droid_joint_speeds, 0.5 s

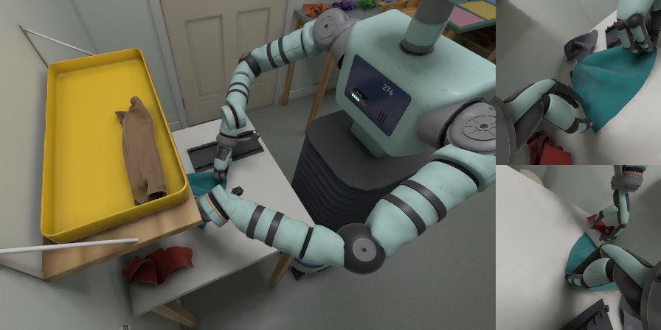R joints 44 47 -49 110 63 -70 42, 481 -109 25, -1 0 -100, 76 65 0, 0, tips 12 33 105, 14 44 106, 3 43 106. L joints 70 26 -59 67 84 -58 9, 602 -1 46, 0 -1 -100, -59 81 -1, 32, tips 12 -17 104, 18 -62 105, 3 -62 105. Torso joints 227. Base. Camera 614 335 709, -26 -53 -80, -91 41 3

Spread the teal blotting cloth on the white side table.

[0.00, 0.00, 0.00, 0.00, 0.00, 0.00, 0.00, 1.00, 0.000, 0.000, 0.000, 0.000, 0.000, 0.000, 0.000, 0.000, 0.000, -0.01, -0.12, 0.01, -0.22, 0.08, 0.04, -0.26, 0.60, 0.000, 0.000, 0.000, 0.000, 0.000, 0.000, 0.000, 0.000, 0.000, 0.000, 0.000, 0.000, 0.000]
